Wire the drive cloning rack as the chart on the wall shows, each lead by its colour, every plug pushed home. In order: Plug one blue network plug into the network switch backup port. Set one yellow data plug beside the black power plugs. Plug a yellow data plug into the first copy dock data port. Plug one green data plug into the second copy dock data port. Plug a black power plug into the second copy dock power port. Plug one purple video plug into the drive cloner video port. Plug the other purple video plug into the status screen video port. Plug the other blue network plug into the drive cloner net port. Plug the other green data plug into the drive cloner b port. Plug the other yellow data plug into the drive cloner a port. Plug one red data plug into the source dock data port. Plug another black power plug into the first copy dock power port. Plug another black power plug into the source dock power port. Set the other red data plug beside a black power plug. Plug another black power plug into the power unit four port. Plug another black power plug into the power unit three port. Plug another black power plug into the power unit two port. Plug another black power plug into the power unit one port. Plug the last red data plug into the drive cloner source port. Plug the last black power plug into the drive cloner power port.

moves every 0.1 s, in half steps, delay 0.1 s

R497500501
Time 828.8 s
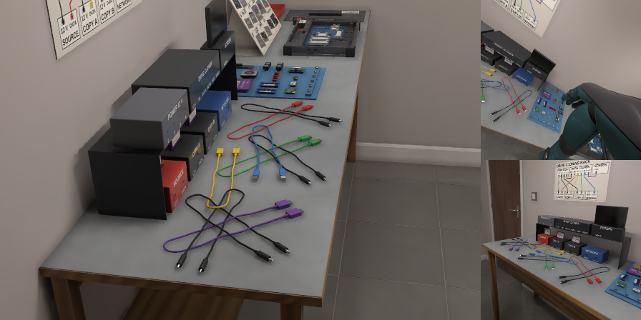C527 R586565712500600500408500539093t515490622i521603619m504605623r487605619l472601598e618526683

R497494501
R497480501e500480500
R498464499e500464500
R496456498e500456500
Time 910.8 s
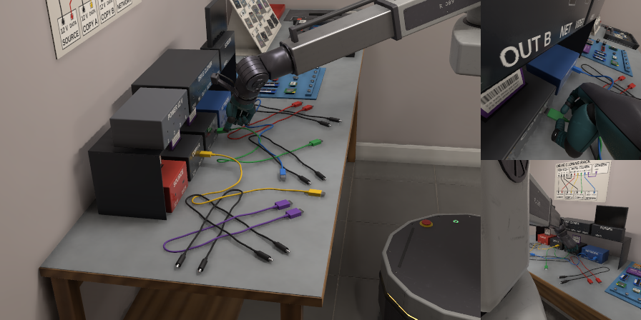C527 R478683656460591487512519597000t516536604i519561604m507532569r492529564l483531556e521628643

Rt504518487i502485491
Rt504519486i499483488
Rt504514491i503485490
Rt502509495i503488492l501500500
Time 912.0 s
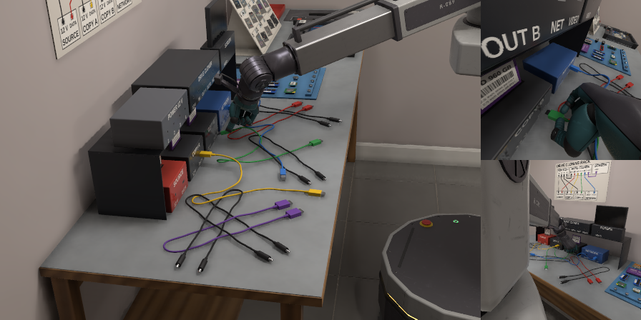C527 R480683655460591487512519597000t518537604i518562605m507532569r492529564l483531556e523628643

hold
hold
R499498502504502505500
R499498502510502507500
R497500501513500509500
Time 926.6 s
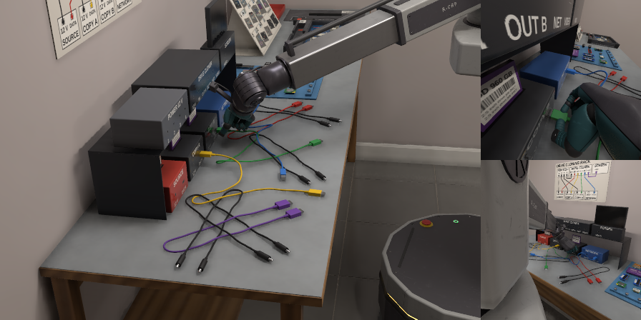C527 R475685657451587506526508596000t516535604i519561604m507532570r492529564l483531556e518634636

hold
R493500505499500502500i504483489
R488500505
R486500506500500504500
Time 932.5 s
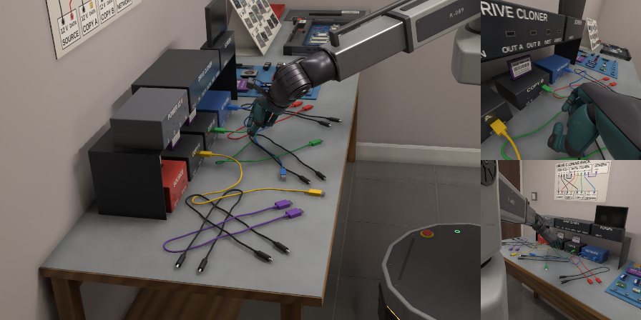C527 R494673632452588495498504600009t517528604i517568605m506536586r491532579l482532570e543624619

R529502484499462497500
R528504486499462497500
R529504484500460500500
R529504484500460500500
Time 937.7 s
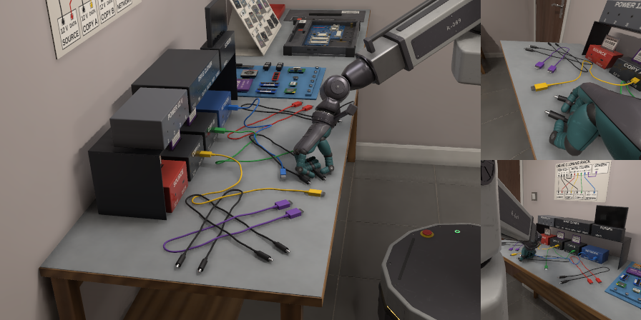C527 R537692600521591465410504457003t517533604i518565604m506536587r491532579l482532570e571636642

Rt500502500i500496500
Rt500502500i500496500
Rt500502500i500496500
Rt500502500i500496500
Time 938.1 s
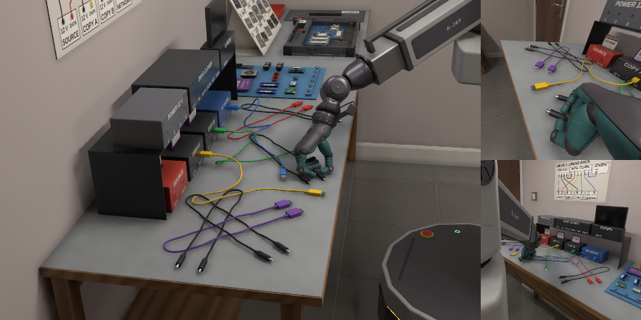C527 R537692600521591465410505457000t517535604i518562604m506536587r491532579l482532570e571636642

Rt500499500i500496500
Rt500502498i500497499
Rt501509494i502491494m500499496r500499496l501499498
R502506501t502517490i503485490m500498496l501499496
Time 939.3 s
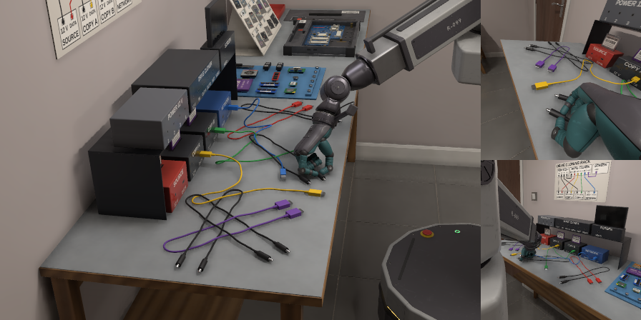C527 R537693600522591465410505457000t518538603i519557602m506533577r491529571l484530560e571637642

R500488500m500499496r500500496l500501499
R499472502500506500500m500500496r500500496l500501499
R501456503500512500500t502515490i502488494r500500496l500501499
R501454503499520502500t502511493i502493497m500500497r500500496l500501498
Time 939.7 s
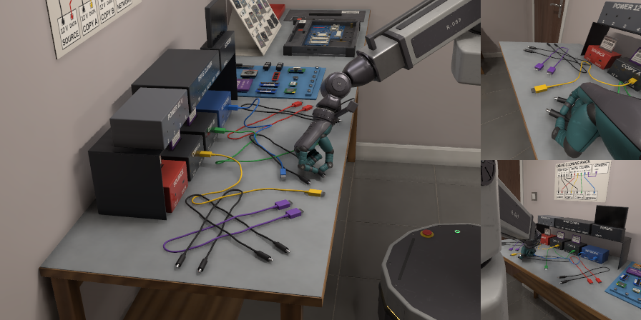C527 R537689600521591465409505460000t517538604i519556602m507532572r492529567l483531557e571634641

R500458504499528502500t502509494i501494498r500500496
R493468510498534499500i500494497l501500500
R485476515498538499500t502510493i500492495m500501500
R478486520500540500500t501512492i501490494r500500499
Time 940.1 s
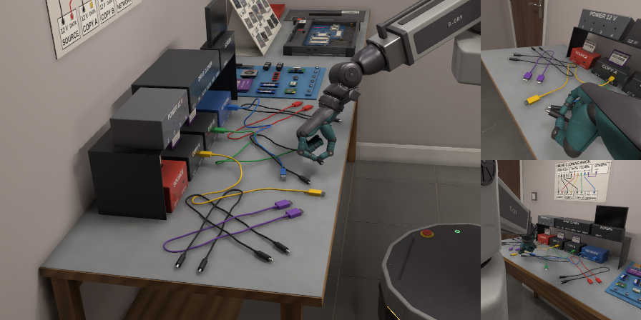C527 R536681601513591460402505480000t518537604i520557604m507532570r492529564l483531555e577627640

R472494526500538500500t502514490i502489492
R468498530499538502500t502516489i503487491l500500502
R468500530499538502500t502517487i503486490
R468500530500540500500t502519486i503485490
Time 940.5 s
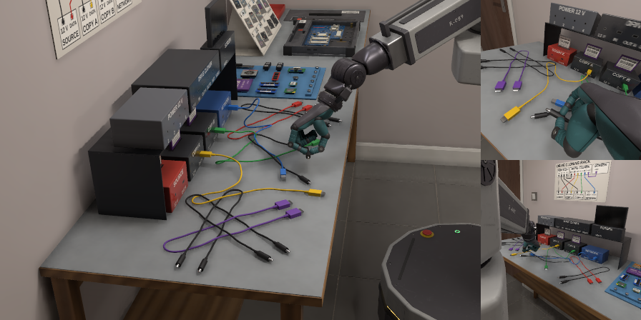C527 R531679605502591458400505504000t518538604i519557603m507533570r492529564l483531555e579626639

R468500530500540500500
R468500530500540500500t503521485i504484489
R466500529502540501500i503484489
R466500529502540501500
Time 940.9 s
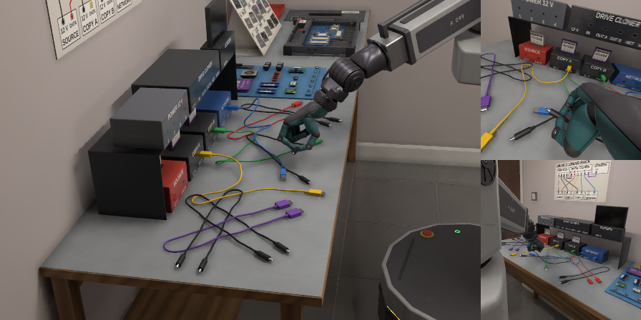C527 R523679611489590458407505535000t518538604i519556603m507533570r492529564l483531556e577626637

R466500529500538500500
R468500530500538500500
R468500530500540500500
R466500529502540501500
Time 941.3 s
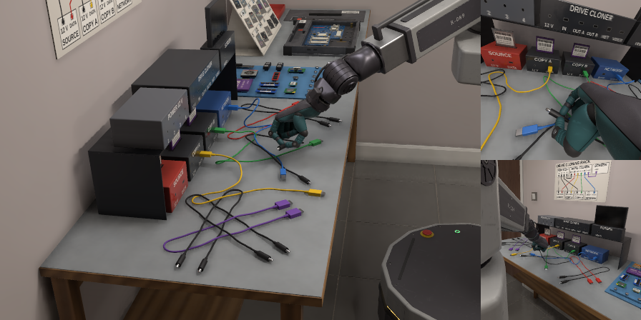C527 R516679617478590463420505560000t518538604i519557603m507533570r492529564l483531556e573626634

R466500529502540501500
R466500529500538500500
R468500530500540500500
R469500529500540500500t502519485i503485490
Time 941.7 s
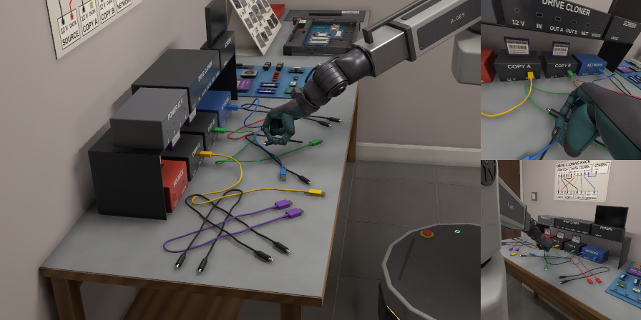C527 R508679623468590470440505580000t518538605i519557603m507533570r492529564l483531556e566626630

R467500528502538501500i503484489
R467500528500538500500t503520484
R466500529500538500500
R467500528500538500500t503519485i503485490
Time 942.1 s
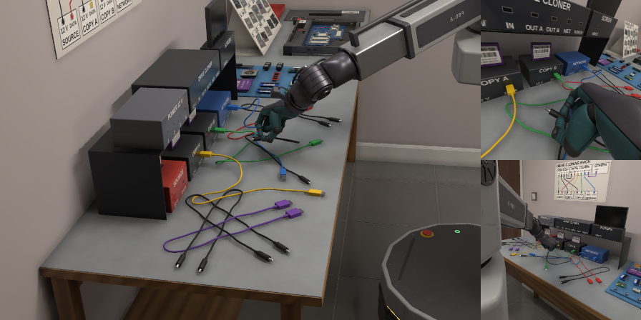C527 R502679628461590479461505592000t518538604i520557603m507533570r492529564l483531556e557627626

R467500528500538500500t503520484i503484489
R467500528500538500500t502517487i502487492l501500500
R465502527500538500500
R461508527502538501500t502516487i502488492
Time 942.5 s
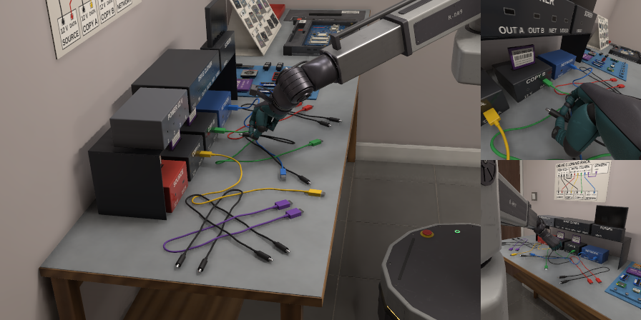C527 R495679634457590490488505599000t518538605i519557603m507533570r492529564l483531556e545627623

R453518525502538501500t502513490i501490494
R446526521500532500500i501491495m500500499
R443530517500524500500i500490494
R448526513500514500500t502516488i500488492
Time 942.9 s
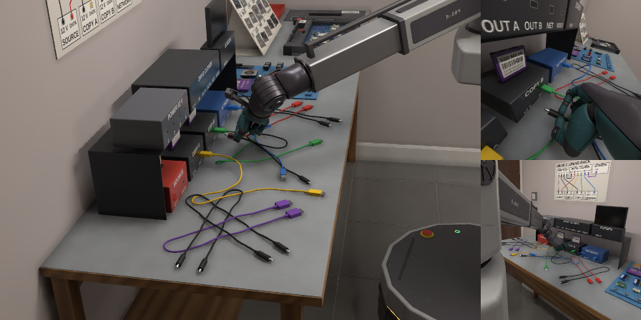C527 R484683640455589503517505598000t518538604i522557604m507533570r492529564l483531556e529631620

R458516511500506500500t502517487i501486490l500500501
R473508508t502513491i501490494
R488502505500500500500t502511492i502492496
hold
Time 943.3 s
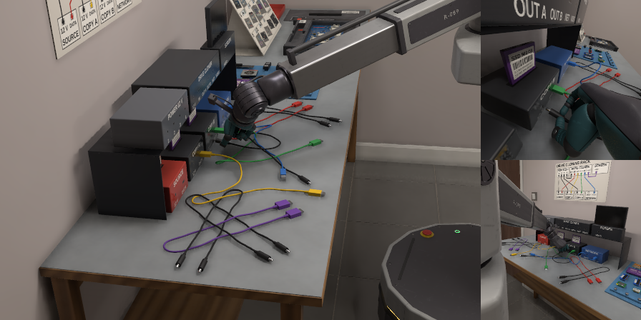C527 R476687641455589505521505598000t518538604i519557604m507533570r492529564l483531556e518635620

hold
Rl501500501
hold
hold
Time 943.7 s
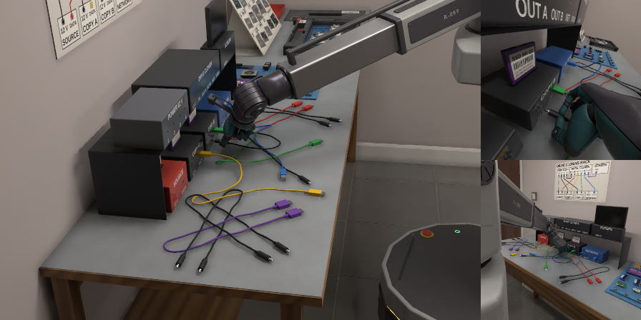C527 R476687641455589505521505598000t518538604i521557604m507533570r492529564l483531556e518635620

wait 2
R495494502499502497500
R491492500498502495500
R490494501
R491498504
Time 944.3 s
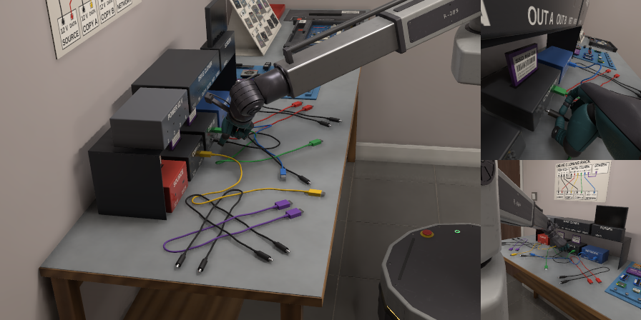C527 R475686641457590505522505597000t518538604i521557604m507533570r492529564l483531556e516634620

R491500504
R491500504
hold
Rt502512492i500490494
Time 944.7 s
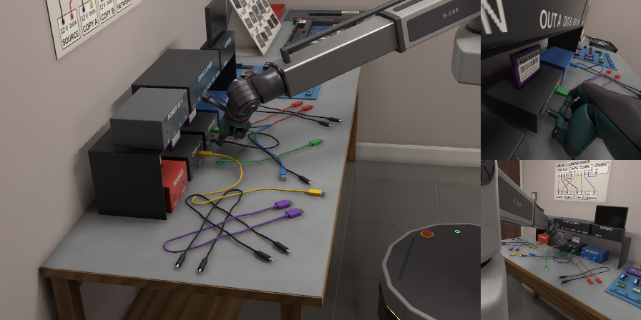C527 R474686642458590505522505597000t518538604i520558604m507533570r492529564l483531556e514634620

Rt503514491i501488492
Rt503513491i502489493
Rt503511492i502491494
Rt502513491i502489493
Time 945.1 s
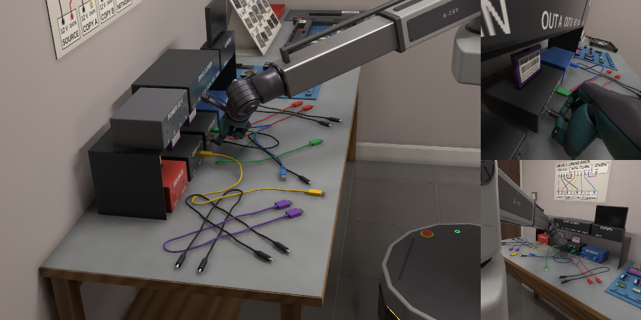C527 R474686642458590505522505597000t518538604i519558605m507532570r492529564l483531556e514634620

Rt502511492i502491494
Rt502513492i501489493
Rt502515490i499487491
Rt503514491i501488492
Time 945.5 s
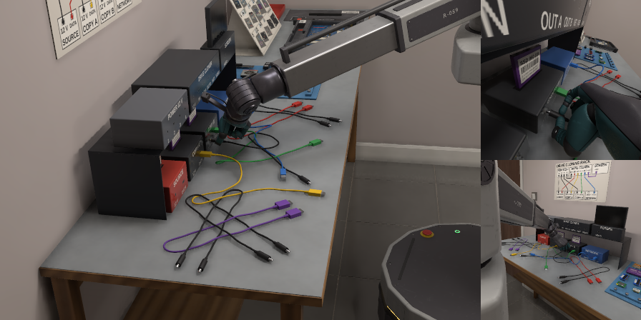C527 R474686642458590505522505597000t518538604i522557604m507533570r492529564l483531556e514634621

R497498501t503516489i501486490
R499494502t503512491i501490493r500500498l501500500
R499492502t503512492i502491494
Rt503514491i503489493r500500499
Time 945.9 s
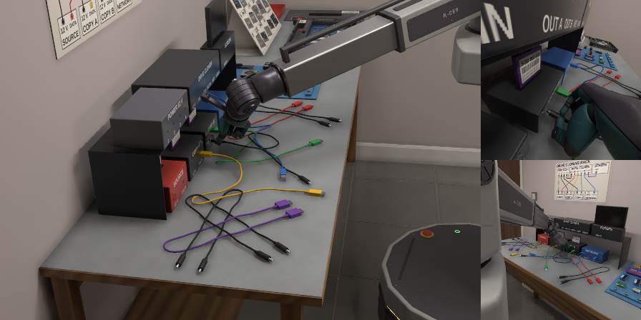C527 R473685641458590505522505597000t518538604i519557604m507532570r492529564l483531556e514633620

R496498503500502500500t502515490i503487492l500500501
R494500503500502504500t502517488i503486490
R492500502502500508500t503519486i504484488
R491500504501500510500t503520485i504482487l501500501
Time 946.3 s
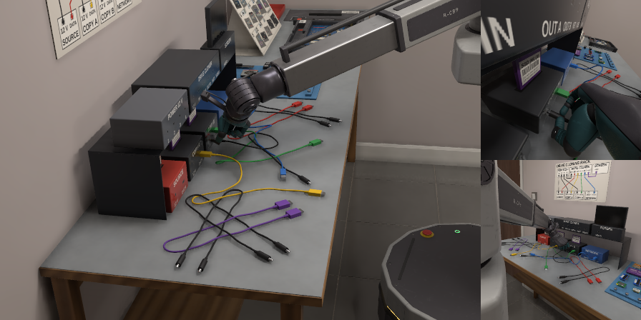C527 R473685641457590506523505597000t518538604i519558604m507532570r492529564l483531556e514633620

R489500503502500508500i504482486
R489498503
R489496503
hold
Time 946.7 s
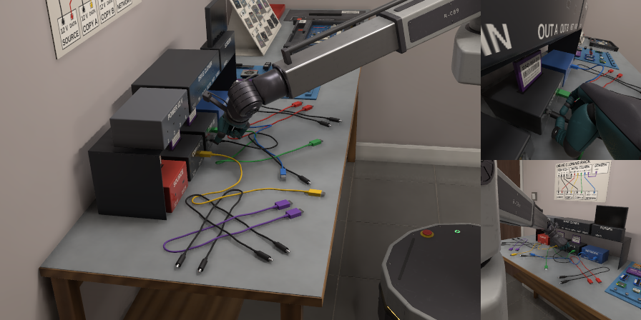C527 R472684641452587507523504597000t518538604i519558604m507532570r492529564l483531556e515634620

R494502506t501515490i503486489
R497504505
R498506504
R497504501t502515490
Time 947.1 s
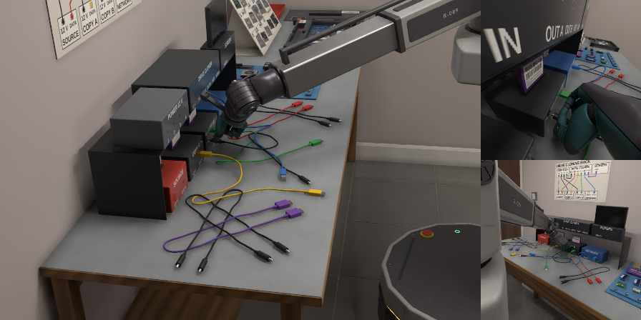C527 R471684642452587507523504597000t518544601i520552601m507532570r492529564l483531556e514634620

R496502500t502515490
R493500501
R494500503
R494500506
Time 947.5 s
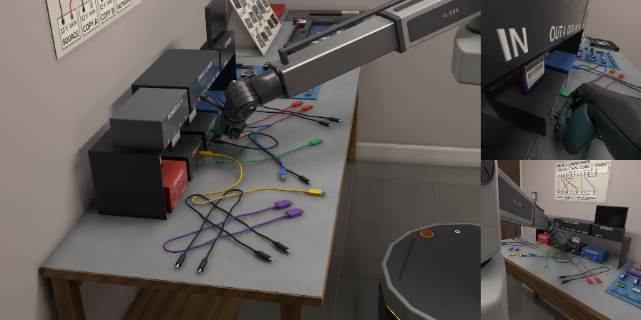C527 R470684642452587507523504597000t518544601i520553602m507532570r492529564l483531556e513634620

R495502504
hold
R502504501
R509504500
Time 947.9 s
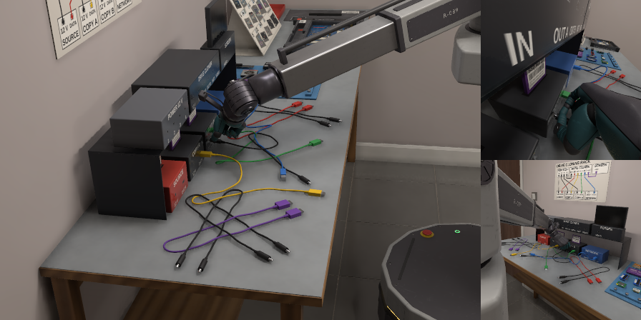C527 R469684642452587507523504597000t518544601i520552602m507532570r492529564l483531556e513634620

R514502499
R509502500
hold
hold
